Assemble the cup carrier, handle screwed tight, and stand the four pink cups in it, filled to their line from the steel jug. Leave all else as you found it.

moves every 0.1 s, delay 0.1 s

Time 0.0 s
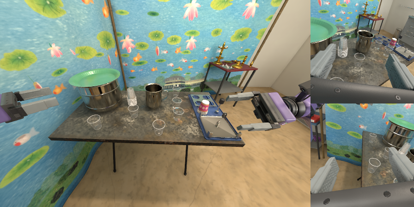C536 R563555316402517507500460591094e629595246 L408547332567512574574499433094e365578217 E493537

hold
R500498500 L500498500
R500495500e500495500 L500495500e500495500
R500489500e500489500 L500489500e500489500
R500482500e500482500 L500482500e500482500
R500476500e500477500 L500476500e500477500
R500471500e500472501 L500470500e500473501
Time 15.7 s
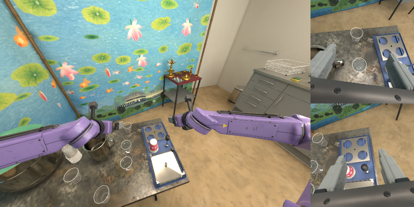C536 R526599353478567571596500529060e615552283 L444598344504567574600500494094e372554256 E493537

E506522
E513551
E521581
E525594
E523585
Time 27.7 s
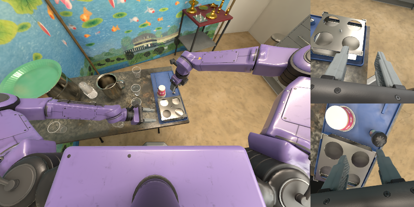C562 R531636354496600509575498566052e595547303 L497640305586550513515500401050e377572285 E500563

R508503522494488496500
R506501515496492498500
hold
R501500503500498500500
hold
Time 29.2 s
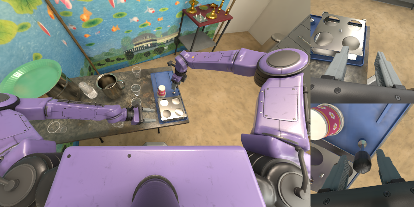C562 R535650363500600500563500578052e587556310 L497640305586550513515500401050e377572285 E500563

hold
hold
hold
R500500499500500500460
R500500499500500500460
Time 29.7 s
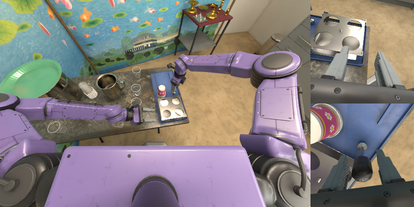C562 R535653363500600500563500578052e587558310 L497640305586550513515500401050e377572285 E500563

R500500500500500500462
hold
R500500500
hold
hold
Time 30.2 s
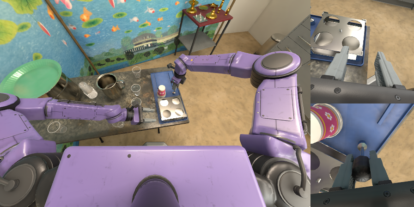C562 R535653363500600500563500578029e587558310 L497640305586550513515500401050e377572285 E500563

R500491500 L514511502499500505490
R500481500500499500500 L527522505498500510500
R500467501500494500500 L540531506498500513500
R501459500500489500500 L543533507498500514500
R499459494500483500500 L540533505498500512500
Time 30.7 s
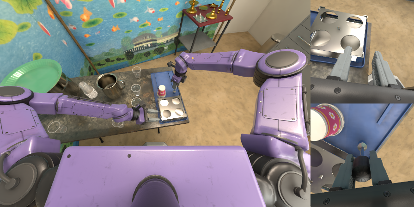C562 R535648363500600500562500579029e588555309 L504645307581557512515500401040e386574295 E500563

R497464486500480500500 L535531504499500509500
R494475477500478500500 L529529504
R493485471499478500500 L524526504500499503500
R492494466499478500500 L518522503
R491498463499478500500 L513517502
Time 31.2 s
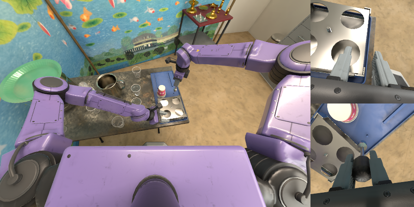C562 R533635357500600501538500592029e591547305 L518658309574566511515500401040e404581308 E500563

R491500461500478500500 L508510501
R491499461500478500500 L504505500500500500460
R491499461500478499500
R491500462500478499500
R491501463499478500500
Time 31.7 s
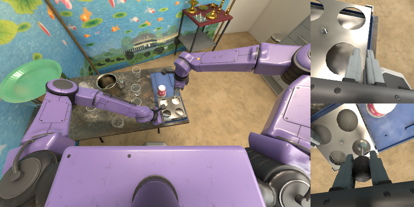C562 R530634343500600500511500599029e595544302 L522663309573567512516500401012e408585309 E500563

R492503465499480500500
R494506475499485500500
R496510485
R498509494500496500500
hold
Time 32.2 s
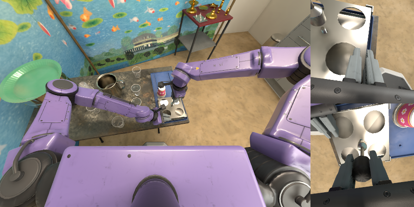C562 R527636329500600500482500598029e596543301 L522663309573567512516500401011e408585309 E500563

hold
hold
hold
hold
R500502500
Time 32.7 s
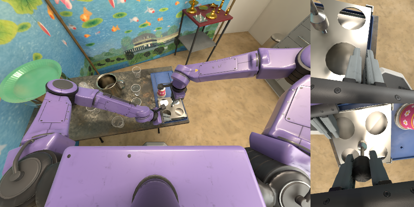C562 R527637329500600500481500598029e596543302 L522663309573567512516500401011e408585309 E500563

R500505499
R500508499
R500509499
R500509500
R501508501
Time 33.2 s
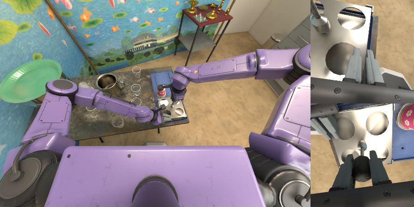C562 R527639329500600500481500598029e595544302 L522663309573567512516500401011e408585309 E500563

hold
hold
hold
R500500500
hold
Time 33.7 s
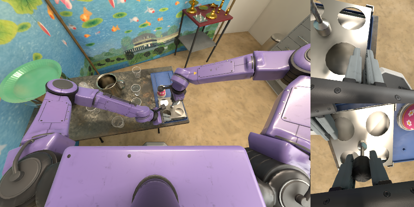C562 R527642329500600500481500598029e595545303 L522663309573567512516500401010e408585309 E500563

hold
R500500500500523500500
R500501500500546500500
R500501500500564500500
R500501500500569500500
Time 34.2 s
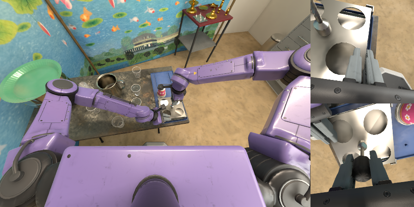C562 R527642329500600500500500600029e595546303 L522663309573567512516500401010e408585309 E500563

R500501500500571500500
R500501500500571500500
R500501500500572500500
R500501500500571500500
R500501500500571500500
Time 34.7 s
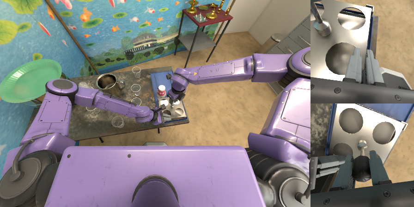C562 R527642329500600500584500554029e597549303 L522663309573567512516500401010e408585309 E500563

R500501500500571500500
R500501500500572500500
R500501500500572500500
R500501500500571500500
R500501500500571500500
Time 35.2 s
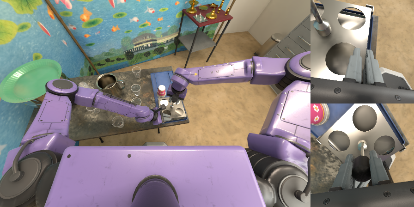C562 R527642329500600500590500456029e599552303 L522663309573567512516500401010e408585309 E500563

R500501500500571500500
R500501500500572500500
R500501500500572500500
R500501500500568500500
R500501500500549500500
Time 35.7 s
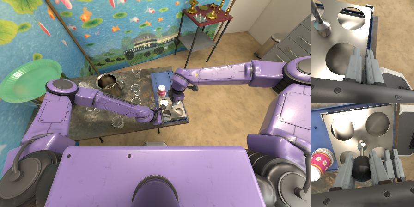C562 R527642329500600500510500401029e600556303 L522663309573567512516500401010e408585309 E500563

hold
hold
hold
hold
R500501500500500500515
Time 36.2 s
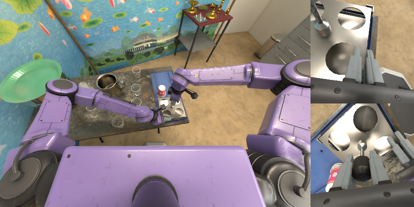C562 R527642329500600500468500405029e601558302 L522663309573567512516500401010e408585309 E500563

hold
hold
hold
R500500500500496500500
R500500500500476500500
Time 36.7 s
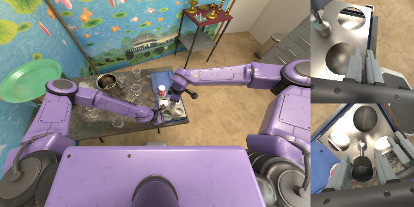C562 R527642329500600500468500405044e601558302 L522663309573567512516500401010e408585309 E500563

R500500500500454500500
R500499500500437500500
R500499500500429500500
R499500500500427500500
R500500501500427500500
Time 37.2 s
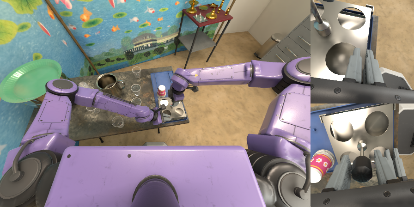C562 R527642329500600500527500404044e600556303 L522663309573567512516500401010e408585309 E500563

R500500501500427500500
R500500501500427500500
R500500500500427500500
R500500500500427500500
R500500500500427500500
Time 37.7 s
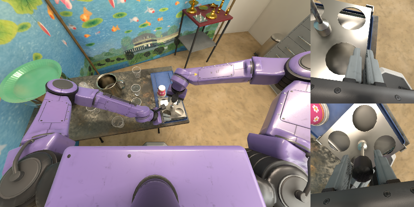C562 R527642329500600500597500475044e598552303 L522663309573567512516500401010e408585309 E500563

R500500500500427500500
R500500500500427500500
R500500500500427500500
R500500500500426500500
R500500500500426500500
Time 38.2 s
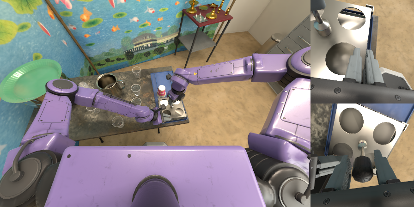C562 R527642329500600500571500571044e596548303 L522663309573567512516500401010e408585309 E500563

R500500500500427500500
R500499500500427500500
R500500500500427500500
R500500500500427500500
R500500500500427500500
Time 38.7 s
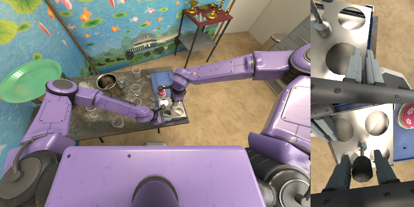C562 R527642329500600500474500597044e595545303 L522663309573567512516500401010e408585309 E500563

R500500500500427500500
R500500500500427500500
R500500500500427500500
R500500500500426499500
R500500500500430499500
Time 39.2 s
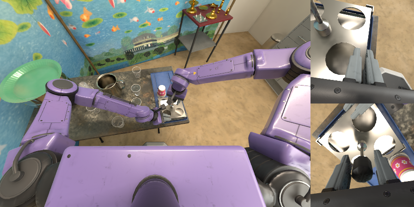C562 R527642329500600500404499526044e594543303 L522663309573567512516500401010e408585309 E500563

R500500500500450499500
R500500500500473500500
hold
hold
hold
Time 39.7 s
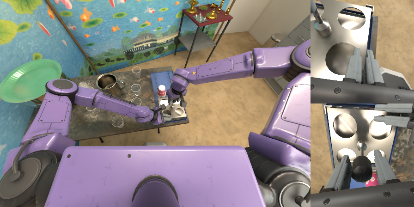C562 R527642329500600500407500462044e593542303 L522663309573567512516500401010e408585309 E500563

R500500500500500500460
R500500500500500500460
R500500501500500500461
R500500500
R500500500500504500500
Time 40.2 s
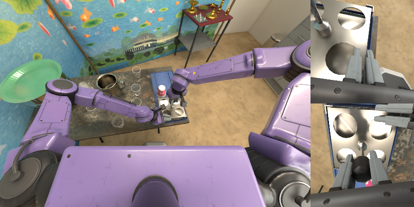C562 R527642329500600500407500462029e593542303 L522663309573567512516500401010e408585309 E500563

R500500500500523500500
R500500500500545500500
R500500500500563500500
R500500500500571500500
R500500500500573500500
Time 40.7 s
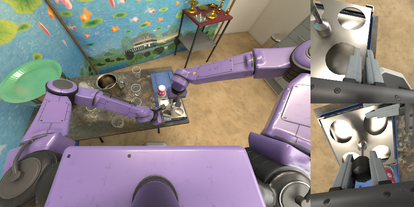C562 R527642329500600500400500500029e593543303 L522663309573567512516500401010e408585309 E500563

R500500500500573500500
R500500500500573500500
R500500500500573500500
R500500500500573501500
R500500500500573501500
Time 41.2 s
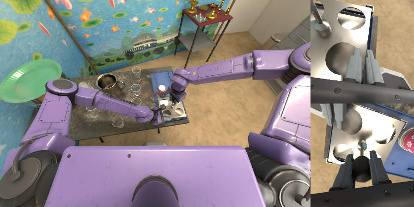C562 R527642329500600500450500586029e594545303 L522663309573567512516500401010e408585309 E500563

R500500500500574501500
R500500500500574500500
R500500500500573500500
R500500500500573500500
R500500500500573500500
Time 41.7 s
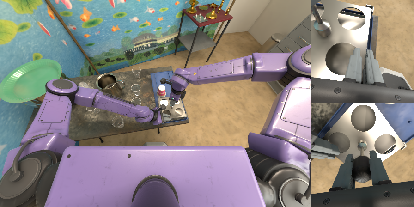C562 R527642329500600500550500587029e596548303 L522663309573567512516500401010e408585309 E500563

R500500500500574500500
R500500500500574500500
R500500500500573500500
R500500500500573500500
R500500500500573500500
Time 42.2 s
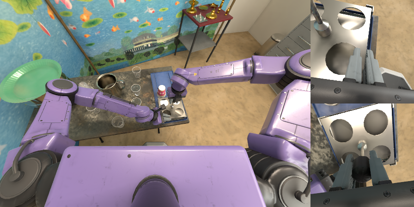C562 R527642329500600500600500501029e598551303 L522663309573567512516500401010e408585309 E500563

R500500500500573500500
R500500500500573500500
R500500500500573500500
R500500500500574500500
R500500500500574500500
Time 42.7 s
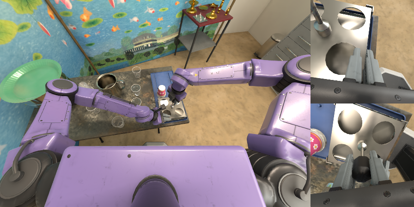C562 R527642329500600500551500414029e600555303 L522663309573567512516500401010e408585309 E500563

R500500500500570500500
R500500500500550500500
R500500500500527500500
hold
hold
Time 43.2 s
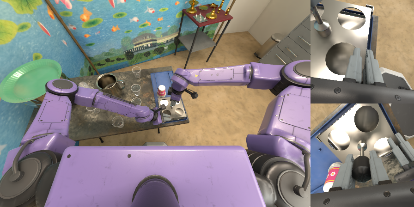C562 R527642329500600500470500405029e601559302 L522663309573567512516500401010e408585309 E500563

hold
hold
R500500500500500500515
hold
hold
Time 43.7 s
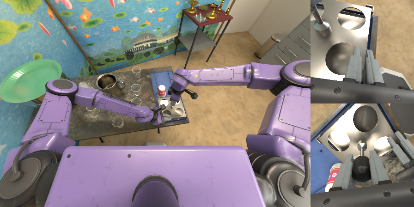C562 R527642329500600500468500405031e601559302 L522663309573567512516500401010e408585309 E500563

hold
R500500500500488500500
R500500500500466500500
R500500500500444500500
R500500500500432500500
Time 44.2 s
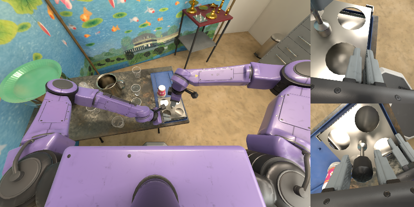C562 R527642329500600500480500402044e601558302 L522663309573567512516500401010e408585309 E500563

R500500500500428500500
R500500500500427500500
R500500501500427500500
R500500500500427500500
R500500500500427500500
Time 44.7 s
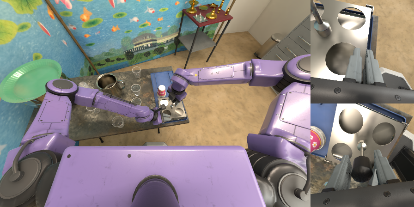C562 R527642329500600500571500430044e599554303 L522663309573567512516500401010e408585309 E500563

R500500500500427500500
R500499500500427500500
R500500500500427500500
R500500500500426500500
R500500500500426500500
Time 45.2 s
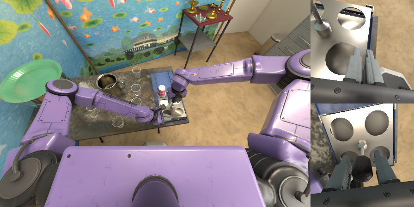C562 R527642329500600500597500526044e597550303 L522663309573567512516500401010e408585309 E500563

R500500500500427500500
R500500501500427500500
R500500500500427500500
R500500500500427500500
R500500500500427500500
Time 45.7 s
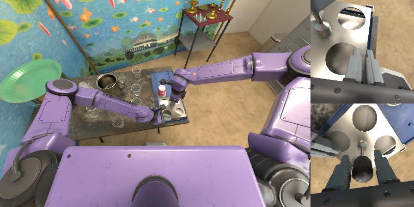C562 R527642329500600500526500597044e595547303 L522663309573567512516500401010e408585309 E500563

R500500500500427500500
R500500500499427500500
R500500500500427500500
R500500501500427500500
R500499500500426500500
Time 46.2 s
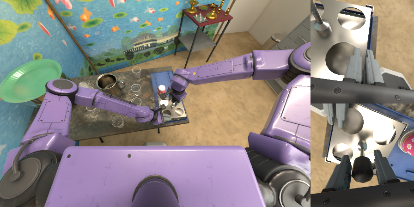C562 R527642329500600500430500571044e594544303 L522663309573567512516500401010e408585309 E500563

R500500500500426500500
R500500500500426500500
R500500500500439500500
R500500500500462499500
hold
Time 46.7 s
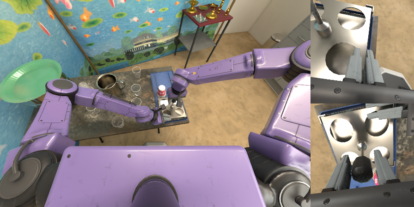C562 R527642329500600500403500476044e593542303 L522663309573567512516500401010e408585309 E500563

R500500500500495500500
hold
hold
R500500500500500500460
R500500500500501500460
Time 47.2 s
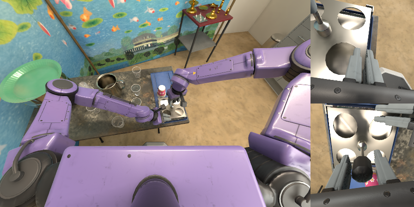C562 R527642329500600500408500462044e593542303 L522663309573567512516500401010e408585309 E500563

R500500500500500500461
hold
R500500500500512500500
R500500500500535500500
R500500500500556500500
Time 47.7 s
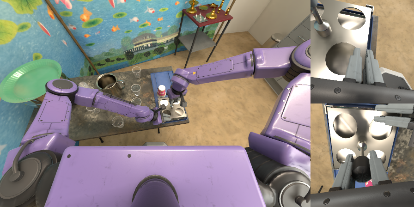C562 R527642329500600500407500464029e593542303 L522663309573567512516500401010e408585309 E500563

R500500500500568500500
R500500500500572500500
R500500500500573500500
R500500500500573500500
R500500500500573500500
